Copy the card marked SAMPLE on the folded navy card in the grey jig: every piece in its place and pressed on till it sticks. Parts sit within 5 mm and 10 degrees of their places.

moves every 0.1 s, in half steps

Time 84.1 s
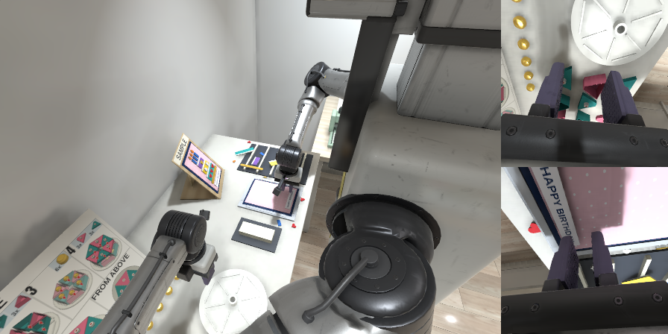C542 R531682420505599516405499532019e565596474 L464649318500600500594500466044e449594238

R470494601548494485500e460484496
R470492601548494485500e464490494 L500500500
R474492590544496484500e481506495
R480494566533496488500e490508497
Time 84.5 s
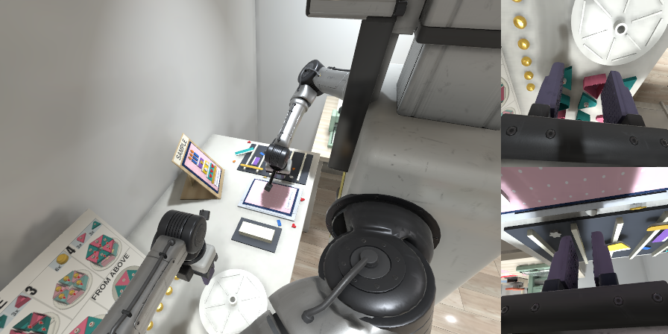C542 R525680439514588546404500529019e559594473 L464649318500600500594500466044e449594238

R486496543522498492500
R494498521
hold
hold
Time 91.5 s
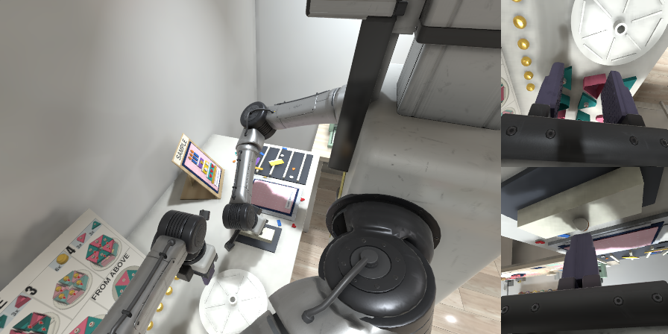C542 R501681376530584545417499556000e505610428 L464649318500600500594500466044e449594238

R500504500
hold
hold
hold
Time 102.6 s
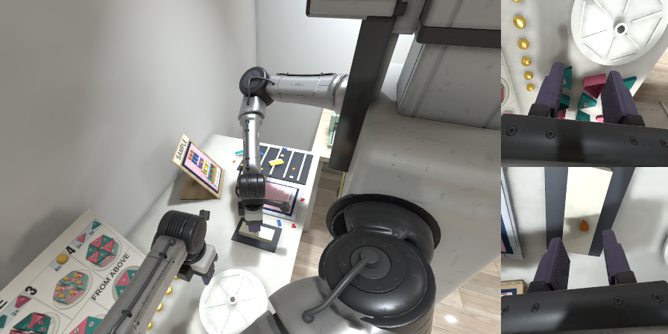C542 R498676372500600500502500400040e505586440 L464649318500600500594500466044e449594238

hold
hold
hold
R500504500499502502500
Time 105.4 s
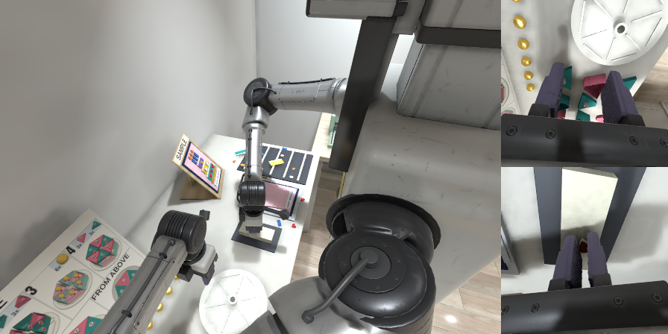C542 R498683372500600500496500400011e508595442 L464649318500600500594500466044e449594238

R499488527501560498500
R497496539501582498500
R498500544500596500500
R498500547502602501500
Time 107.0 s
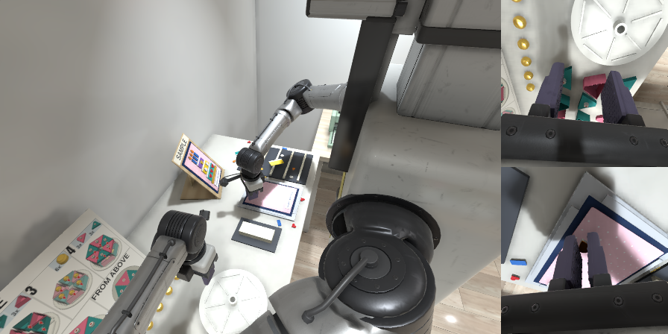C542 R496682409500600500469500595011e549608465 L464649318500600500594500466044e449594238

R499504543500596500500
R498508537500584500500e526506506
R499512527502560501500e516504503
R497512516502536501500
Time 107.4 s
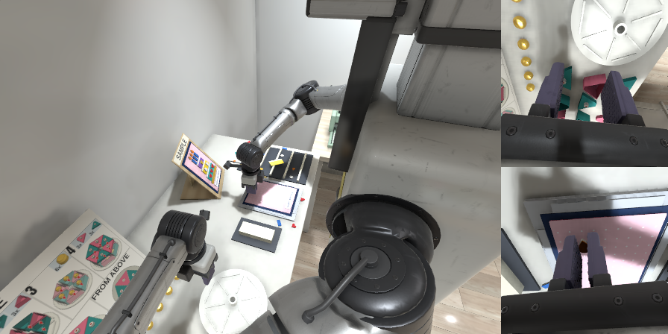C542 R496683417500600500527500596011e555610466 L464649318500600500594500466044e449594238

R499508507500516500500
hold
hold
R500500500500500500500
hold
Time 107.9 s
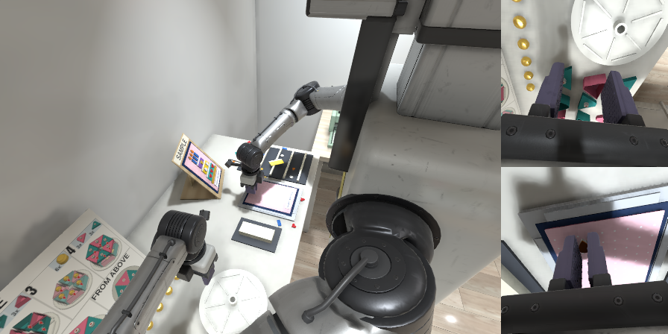C542 R496684418500600500534500594011e555611466 L464649318500600500594500466044e449594238

R500504500
R498508499
R500516497
R500522500
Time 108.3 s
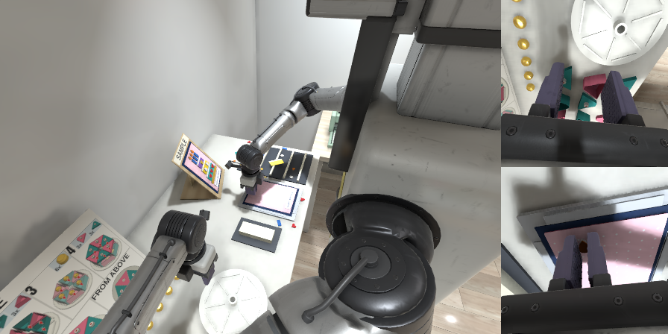C542 R496687417500600500534500594011e555611466 L464649318500600500594500466044e449594238

R500522500
R500518500
R500512500
R500508500
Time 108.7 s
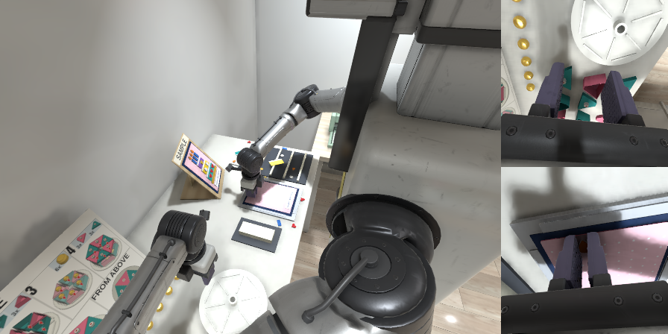C542 R496690418500600500534500594011e555613465 L464649318500600500594500466044e449594238

hold
hold
R500504500
hold
hold
R500504500500500500514
R500504500500500500505
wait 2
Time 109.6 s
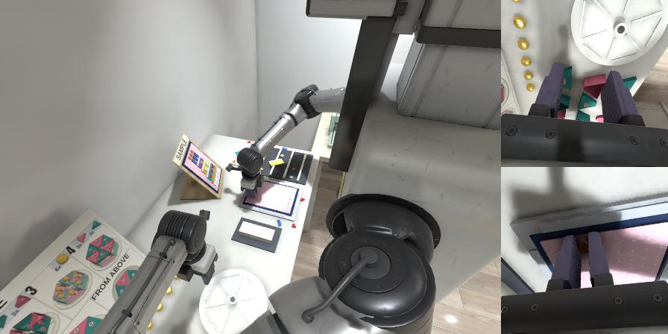C542 R496690418500600500534500594018e555613465 L464649318500600500594500466044e449594238

hold
hold
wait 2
R500490500
R499478502500502500500
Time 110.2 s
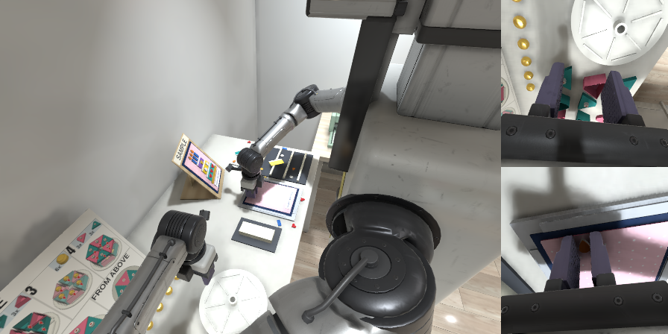C542 R496689417500600500534500594016e555613465 L464649318500600500594500466044e449594238

R499464507500506500500
R497462516500516500528
R496470537500538497500
R494484559499562494500
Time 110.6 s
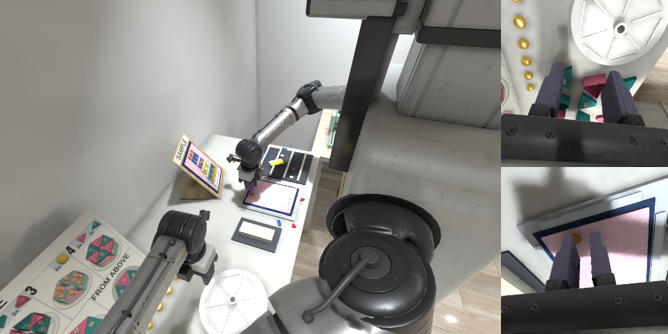C542 R495682423501600500551500586016e557610467 L464649318500600500594500466044e449594238

R490494582501584493500e526486513
R490498595502598494500e524486512
R487498602503604493500e518488509
R489498604505606491500e513492506
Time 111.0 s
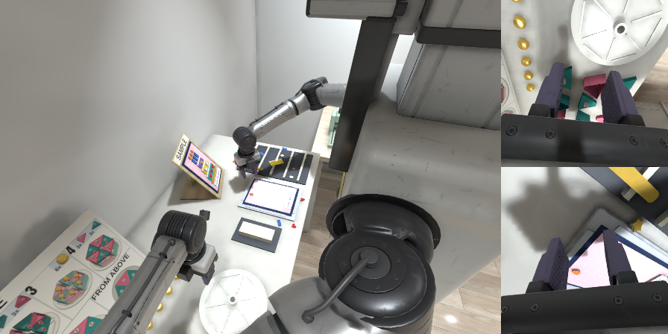C542 R493682442506600498594495533044e562607469 L464649318500600500594500466044e449594238

R487498602506606492500e507494503
R488496601508604491500
R489496604509604492500
R487496602510606490500
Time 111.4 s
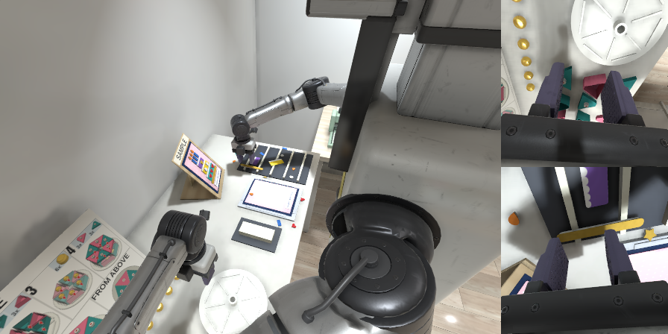C542 R490681463511599497591489459044e562607470 L464649318500600500594500466044e449594238

R488498601512604489500
R487498600513604490500e469498493
R488496595515596491500
R489496586513584493500
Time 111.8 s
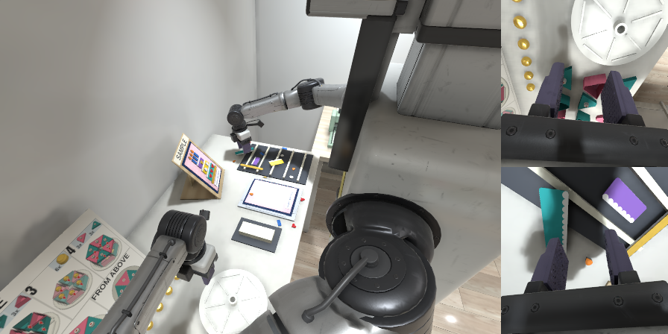C542 R488680484515599496541490409044e557607468 L464649318500600500594500466044e449594238

R492498561511562493500
R496500537507540495500
R497500516504518498500
R498500506
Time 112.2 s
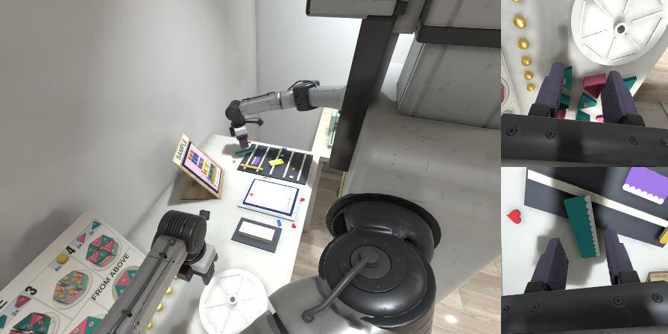C542 R487680491517598495516492402044e552608467 L464649318500600500594500466044e449594238

hold
R498500499
hold
hold
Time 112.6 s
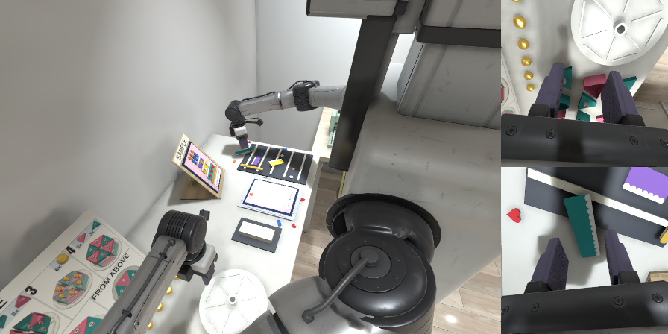C542 R487680491517598495516493402044e552608467 L464649318500600500594500466044e449594238

R500506500499498502500
R500512497497496500500
R501524496497496500500
R501532496
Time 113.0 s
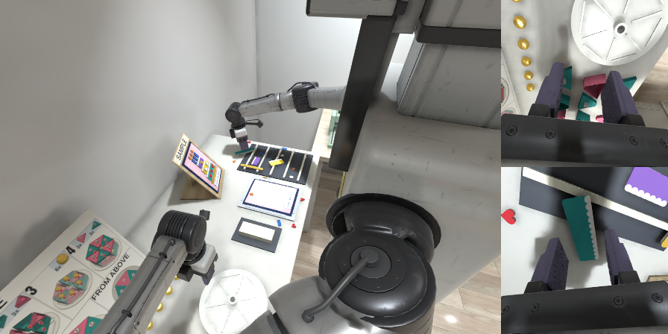C542 R487684490517598494518491402044e551609466 L464649318500600500594500466044e449594238

R500538497
R500536497
R500528497
R501518498
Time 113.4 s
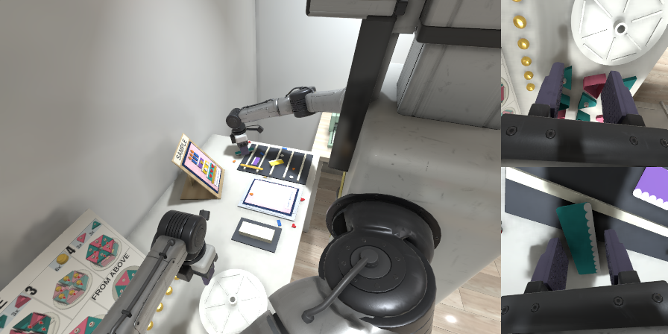C542 R487690490517598494518491402044e549612463 L464649318500600500594500466044e449594238

hold
R500502500
R500500500
R500500500500500500460
R500500500500500500460
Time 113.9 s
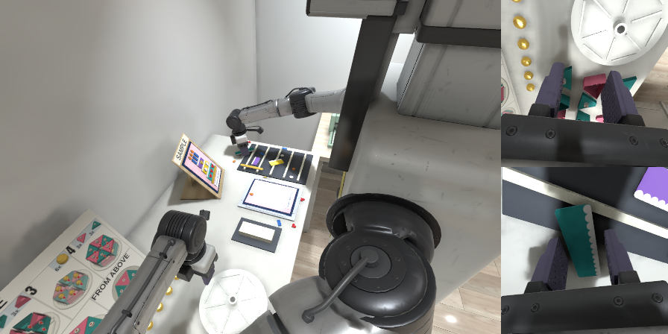C542 R487691489517598494518491402044e549613463 L464649318500600500594500466044e449594238

R500500500500500500460
hold
R500500500500500500463
hold
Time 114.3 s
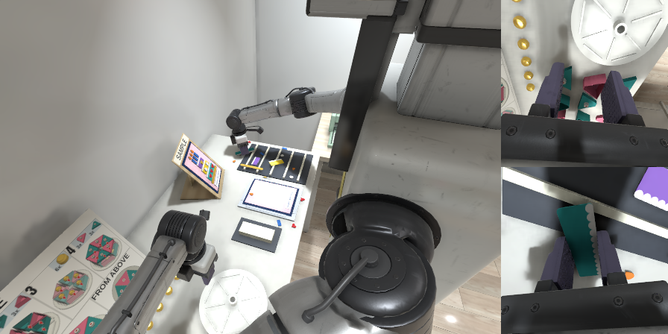C542 R487691489517598494518491402029e549613463 L464649318500600500594500466044e449594238

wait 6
R500488500
R500474500
R500456500500498500500
R503448497500492500500e521470522
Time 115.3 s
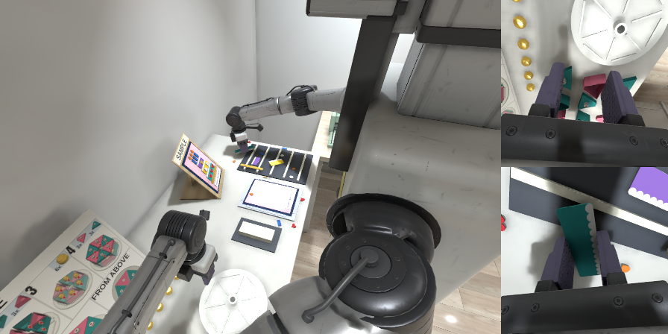C542 R487686489517598495519491402029e551611465 L464649318500600500594500466044e449594238

R510458485500474500500
R517476470500452497500
R526492452501424496500
R529498441501404496500
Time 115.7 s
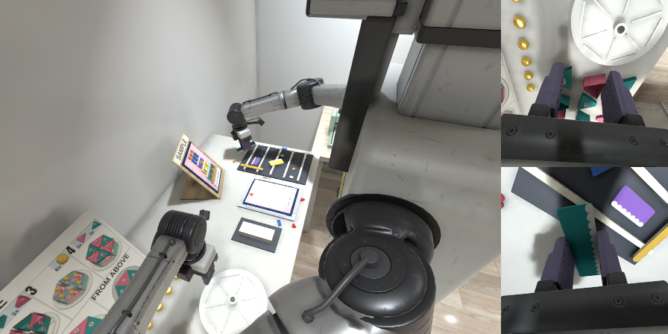C542 R490680484518598501549492413029e557606469 L464649318500600500594500466044e449594238

R534500435499392494500e539484516
R534500432499388494500e534480515
R532500431498386493500
R534500432498388493500
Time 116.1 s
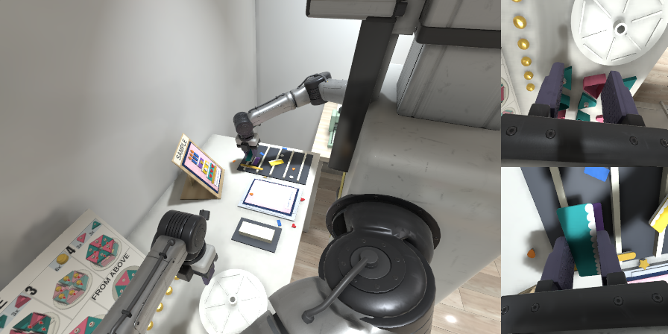C542 R497680470515598516596489474029e565603472 L464649318500600500594500466044e449594238

R532502431498390490500
R534500429498388490500
R532500428495388491500e521486506
R532500428495388491500e518484507
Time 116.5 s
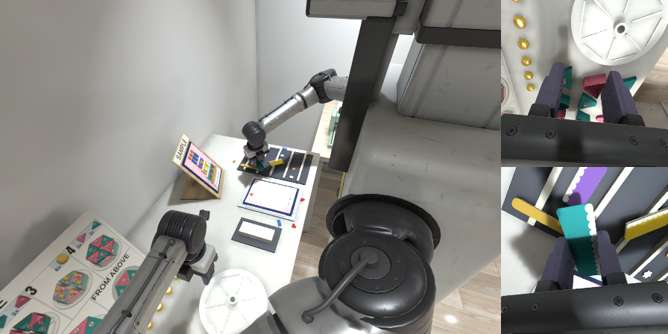C542 R504680455506597523585483550029e570601473 L464649318500600500594500466044e449594238

R532500428493388489500e512488504
R530502427494388488500e510494503
R532502428494388488500e507492503
R532500425492386488500
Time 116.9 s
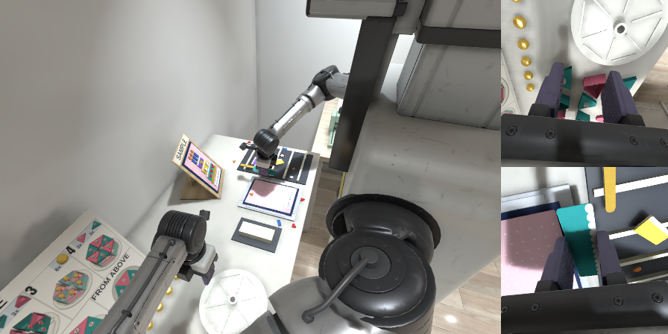C542 R510680440496598519521482596029e573599474 L464649318500600500594500466044e449594238

R533500427490388487500
R535500425490390487500
R536500424490390487500e483496499
R535502425491390485500e473498499
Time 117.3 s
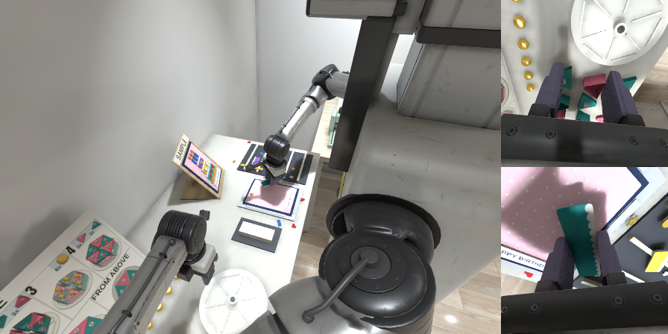C542 R517680425494599508445490583029e572598474 L464649318500600500594500466044e449594238

R530508434490402487500e467504494
R525518446492420488500e469510493
R518520465493446492500e475510493
R512520482497472495500
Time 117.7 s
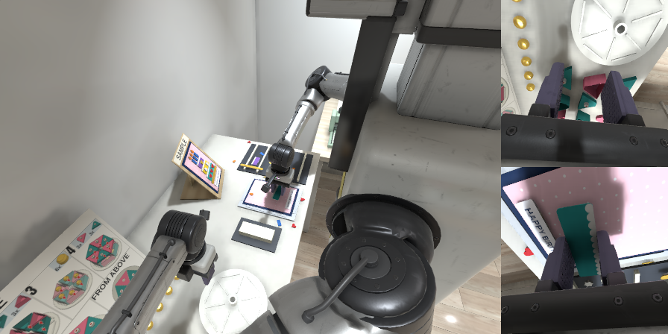C542 R523683414499600501408499539029e566600473 L464649318500600500594500466044e449594238

R505512494498490499500
hold
hold
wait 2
R500504500
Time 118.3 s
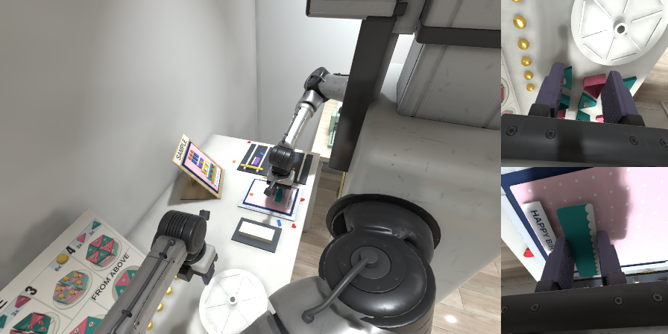C542 R523684413500600500406500534029e565600472 L464649318500600500594500466044e449594238

R500510500
R500516500
R500522500
R499522502
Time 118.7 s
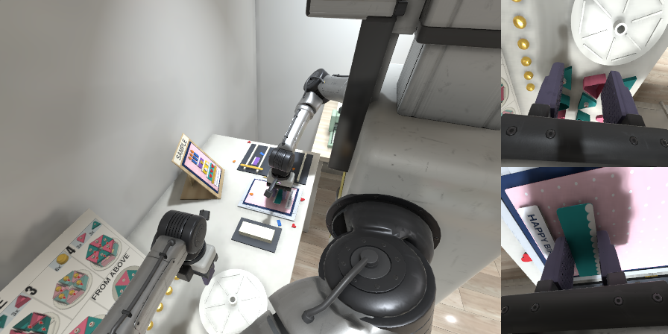C542 R523687413500600500406500535029e565602472 L464649318500600500594500466044e449594238

R500518500
R500512500
hold
R499504502
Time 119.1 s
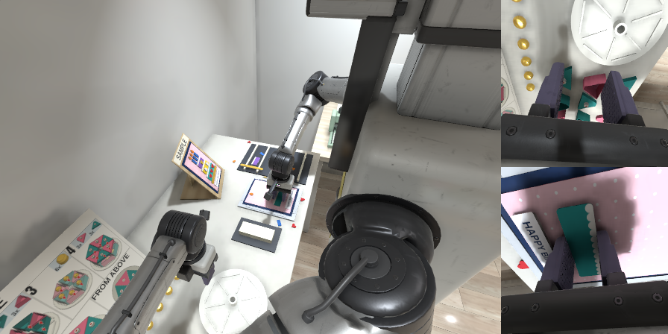C542 R523690413500600500406500535029e564603471 L464649318500600500594500466044e449594238

R500502500500500500500
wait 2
R500502500500500500514
R500502500500500500505
hold
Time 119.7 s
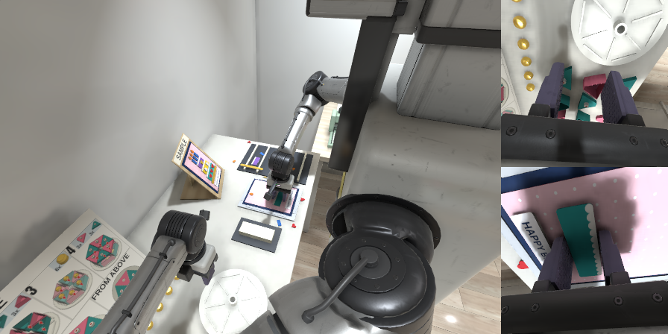C542 R523690413500600500406500535038e564603471 L464649318500600500594500466044e449594238

R500502500
hold
hold
hold
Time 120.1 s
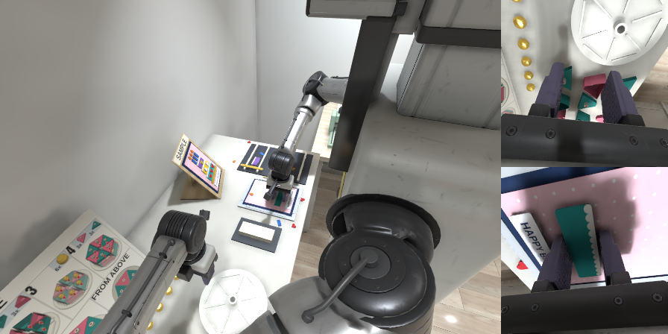C542 R523690413500600500406500535034e564604471 L464649318500600500594500466044e449594238

hold
R500490500
R502476501
R495464509500506500500
R488460518500518500492
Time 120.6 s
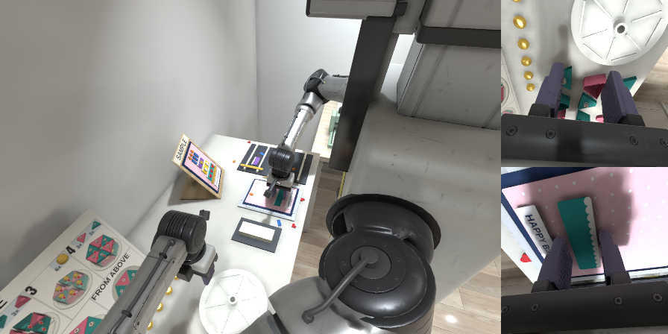C542 R523686414500600500407500536034e565601472 L464649318500600500594500466044e449594238

R472468541500542500500
R459480567500566500500
R446490590500590500500e519480508
R439490602500604500500e511480506
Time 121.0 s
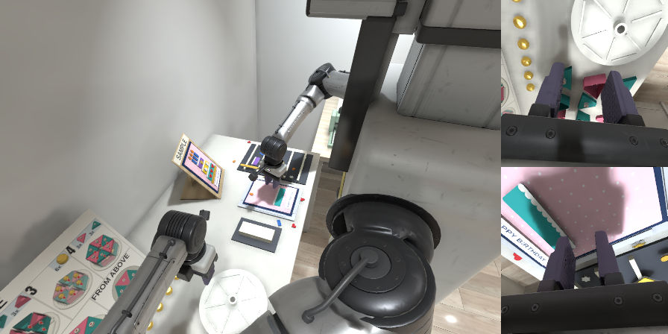C542 R516681426500600500430500572026e569597474 L464649318500600500594500466044e449594238

R434490608500610500500
R432490610500610500500
R439492602500602500500
R445492591502590501500
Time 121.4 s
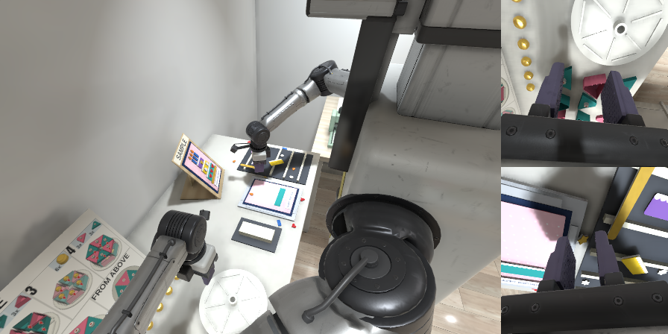C542 R502679448500600499500501600026e569595475 L464649318500600500594500466044e449594238

R459492567502566501500
R475496541500542500500
R488498518500520500500
hold
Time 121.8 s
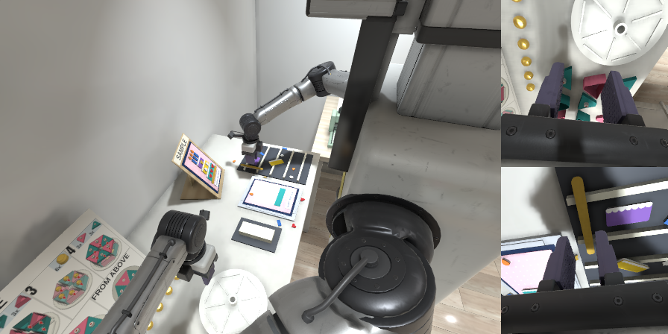C542 R496678458500600499534501594026e568596474 L464649318500600500594500466044e449594238

hold
hold
R499506502502500501500e494496501
R496512505
